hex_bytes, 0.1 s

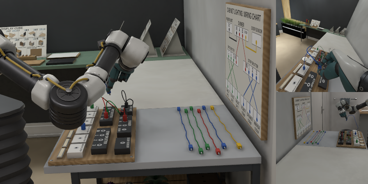R -120 331 1356, -45 87 19, -1 -22 98, 1, tips 15 35 124, 17 57 126, 6 45 63, -10 42 56, -22 41 51. Base. Camera 1363, -1 25 97, 100 6 0

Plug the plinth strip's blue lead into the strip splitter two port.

7BB75C90184A8AA885FFF800800800800800800800800800800800800800800800800800800
